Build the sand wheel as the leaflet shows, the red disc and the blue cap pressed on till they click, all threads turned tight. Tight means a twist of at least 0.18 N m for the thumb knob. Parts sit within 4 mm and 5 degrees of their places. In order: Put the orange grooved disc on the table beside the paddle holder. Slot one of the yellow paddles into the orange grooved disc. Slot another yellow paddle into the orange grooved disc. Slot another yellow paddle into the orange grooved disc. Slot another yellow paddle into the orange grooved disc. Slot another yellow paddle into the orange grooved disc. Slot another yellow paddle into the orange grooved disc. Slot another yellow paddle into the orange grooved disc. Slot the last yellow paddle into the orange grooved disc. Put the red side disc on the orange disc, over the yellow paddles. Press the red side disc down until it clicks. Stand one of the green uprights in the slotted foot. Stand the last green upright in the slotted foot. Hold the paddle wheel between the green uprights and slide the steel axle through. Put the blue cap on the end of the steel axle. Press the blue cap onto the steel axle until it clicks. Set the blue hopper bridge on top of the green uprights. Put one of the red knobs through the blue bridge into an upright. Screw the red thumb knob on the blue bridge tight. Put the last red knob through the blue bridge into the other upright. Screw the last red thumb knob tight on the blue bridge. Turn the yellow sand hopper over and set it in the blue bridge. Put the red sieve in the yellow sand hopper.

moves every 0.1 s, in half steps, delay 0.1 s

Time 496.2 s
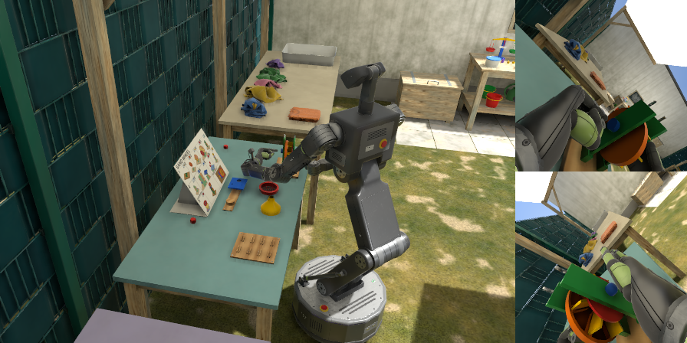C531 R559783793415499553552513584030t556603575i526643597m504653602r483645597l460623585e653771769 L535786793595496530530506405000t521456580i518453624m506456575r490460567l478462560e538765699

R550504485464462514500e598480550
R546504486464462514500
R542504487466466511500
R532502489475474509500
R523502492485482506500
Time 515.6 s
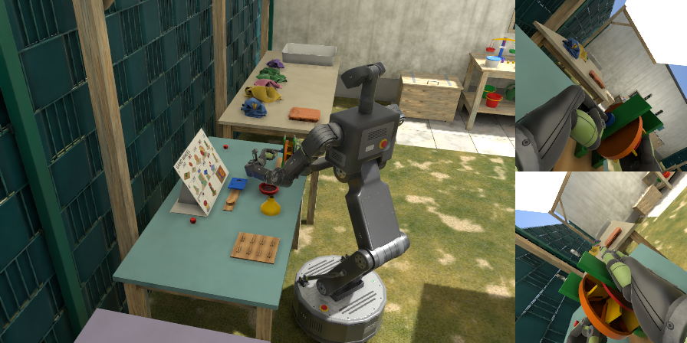C531 R549780796420495560560503580030t556603575i526643597m504653602r483645597l460623585e642770765 L540786792595497530530506405000t521456580i517453624m506456575r490460567l478462560e540769694

R509498502e500496508 L500496500
R505502505 Li499499500
R504504507
R504506507 Li500501500
R503502505 L504498499i500498501
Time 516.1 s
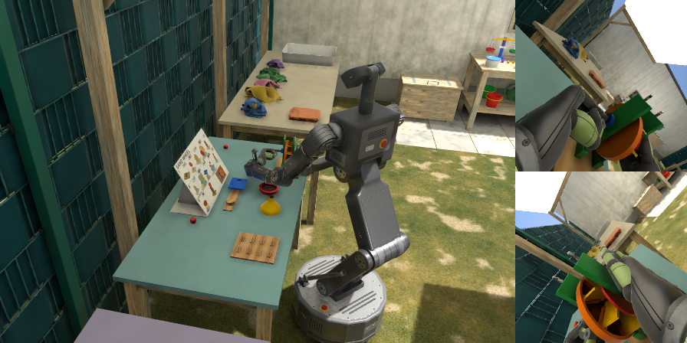C531 R550781797421495561560503580030t556603575i526643597m504653602r483645597l460623585e642769766 L540786792596497530530506405000t521456580i517453624m506456575r490460567l478462560e540768695

R501498502 Li500499500
R496496501 L506498498
R494496500 L508498498
R496496499 L510498497
R496496499 L510498499
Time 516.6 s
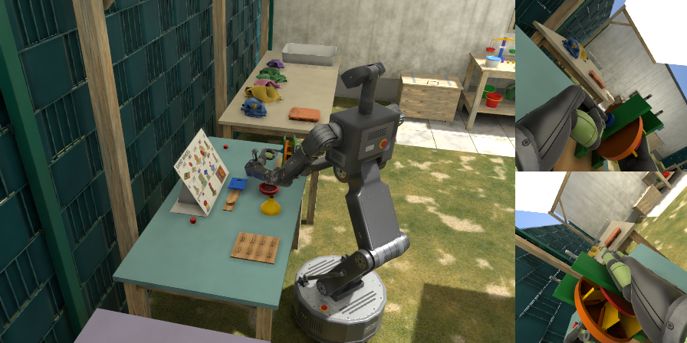C531 R550782798421495561561503579030t556603575i526643597m504653602r483645597l460623585e642769766 L540786792595497530530506405000t521456580i518454624m506456575r490460567l478462560e540768695

R494496502
hold
L512498499
hold
hold
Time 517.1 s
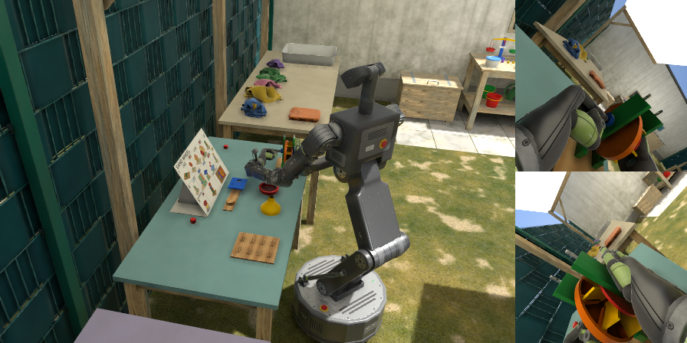C531 R549782798420495560560503580030t556603575i526643597m504653602r483645597l460623585e641769766 L540786792595497530530506405000t521456580i518453624m506456575r490460567l478462560e540769694

Li499498501
hold
Li499497501
hold
hold
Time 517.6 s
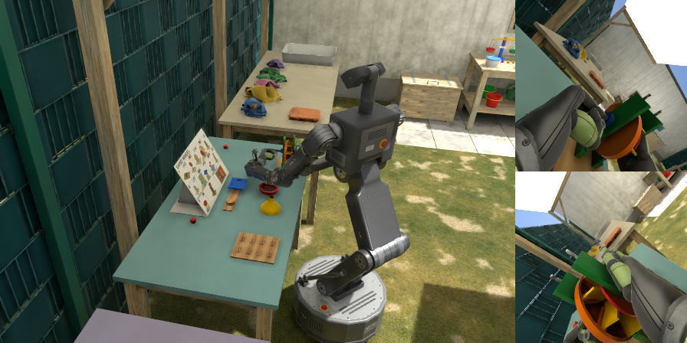C531 R549782798420496560560503580030t556603575i526643597m504653602r483645597l460623585e642769766 L540786792595497530530506405000t521456580i517451625m506456575r490460567l478462560e540769694

hold
Li500501499
hold
R498496501 L511500501i500502499
R502496499 L509498502
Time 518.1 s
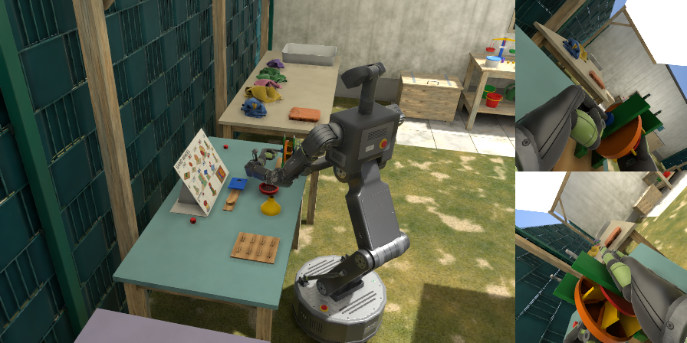C531 R549782798420496560560503580030t556603575i526643597m504653602r483645597l460623585e641769766 L540786792595497530530506405000t521456580i517452624m506456575r490460567l478462560e540769694

R506496498 L506498500
R508496498 L504498499
R508496498 L502496499
R506492498
R504492499
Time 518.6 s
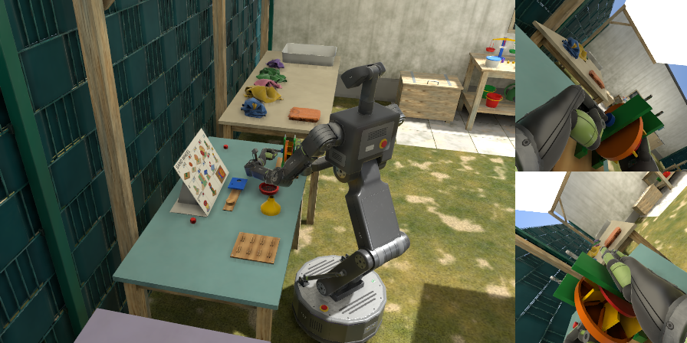C531 R551781798420495560560503580030t556603575i526643597m504653602r483645597l460623585e643769767 L540786792595497530530506405000t521456580i518454624m506456575r490460567l478462560e540768695

R502494499 L502498499
hold
R500496500 Li500499500
R498496501 L506498498
R496496501 L508498498
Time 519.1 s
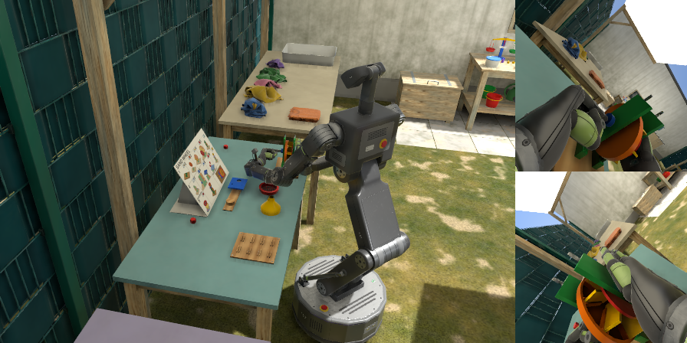C531 R550780797421495561560503580030t556603575i526643597m504653602r483645597l460623585e642769767 L540786792595497530530506405000t521456580i518454624m506456575r490460567l478462560e540768695

R496496499 L508498498i500499500
R494496500 L510498499
hold
hold
L512498499
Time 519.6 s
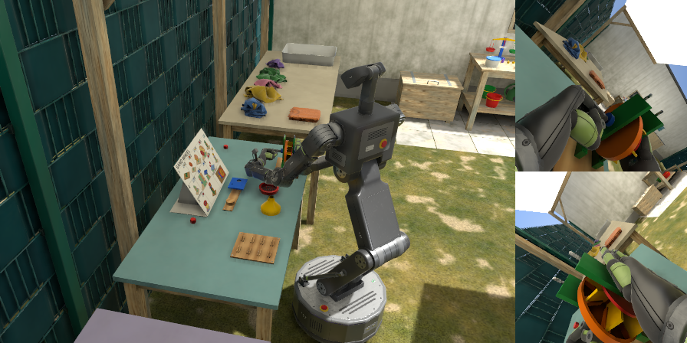C531 R550780798421496561560503580030t556603575i526643597m504653602r483645597l460623585e642769766 L540786792595497530530506405000t521456580i518454624m506456575r490460567l478462560e540768694

hold
Li499498501
hold
Li499497501
hold
hold
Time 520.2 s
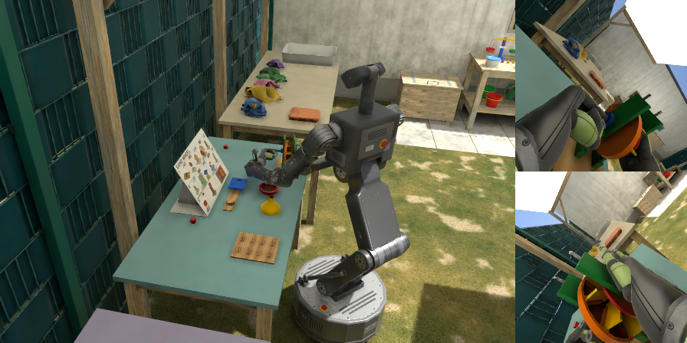C531 R550780798420496560560503580030t556603575i526643597m504653602r483645597l460623585e642769766 L540786792595497530530506405000t521456580i517452625m506456575r490460567l478462560e540769694

hold
hold
hold
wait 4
Li500500499
hold
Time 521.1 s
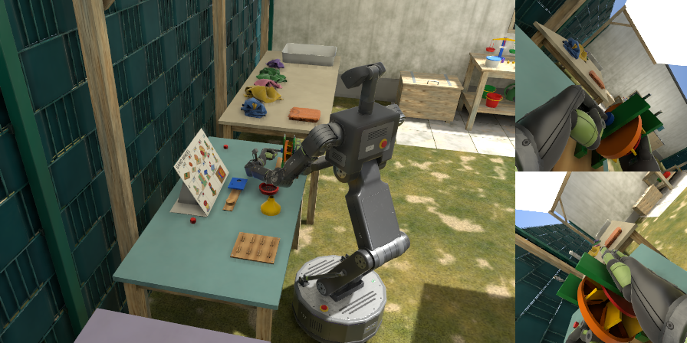C531 R550780798420496560560503580030t556603575i526643597m504653602r483645597l460623585e642769766 L540786792595497530530506405000t521456580i517451625m506456575r490460567l478462560e540769694

hold
Li499498500
hold
hold
hold
hold
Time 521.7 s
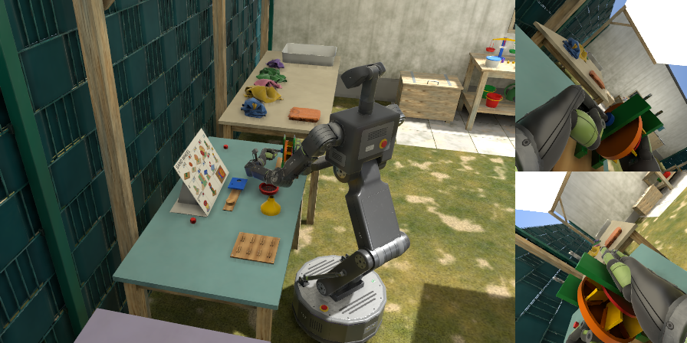C531 R550780798420496560560503580030t556603575i526643597m504653602r483645597l460623585e642769766 L540786792595497530530506405000t521456580i517453624m506456575r490460567l478462560e540769694

Li499497501
hold
Li499496501
R496496501 Li500498500
hold
Li499497500
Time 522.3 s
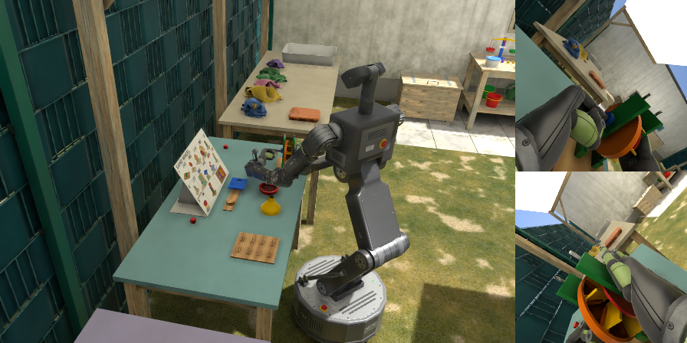C531 R550780798420496560560503580030t556603575i526643597m504653602r483645597l460623585e642769766 L540786792595497530530506405000t521456580i517451625m506456575r490460567l478462560e540769694

Li499496501
Li499495501
hold
Li499495501
Li499495501
hold
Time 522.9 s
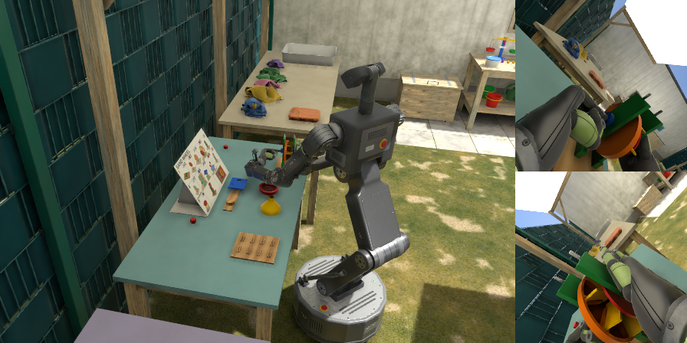C531 R549780798420496560560503580030t556603575i526643597m504653602r483645597l460623585e642769766 L540786792595497530530506405000t521456580i517451625m506456575r490460567l478462560e540769694

Li499494501
hold
hold
Li499494501
hold
hold
hold
hold
Li499494501
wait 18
